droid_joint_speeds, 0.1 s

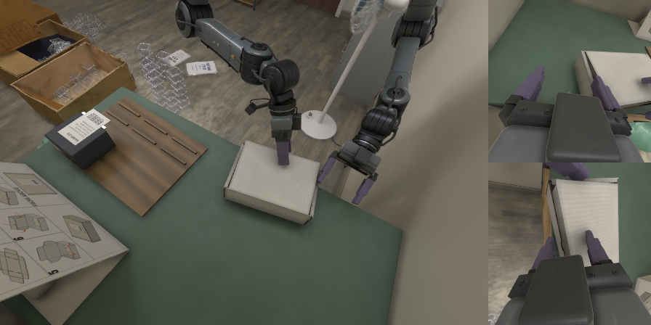R joints 0 14 -43 109 -4 -69 -31, 407 5 935, 44 26 -86, 89 -19 40, 60. L joints -13 22 -17 100 -13 -14 18, 491 151 927, 79 -43 -43, -45 -89 5, 94. Torso joints 580. Base. Camera 770 -116 1457, -52 2 -85, -10 99 8

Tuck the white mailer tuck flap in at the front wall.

[0.00, 0.04, -0.04, -0.06, 0.03, 0.09, 0.01, 0.37, 0.01, -0.01, 0.00, -0.01, 0.00, 0.00, 0.00, 0.00, 0.000, 0.000, 0.000, 0.00]
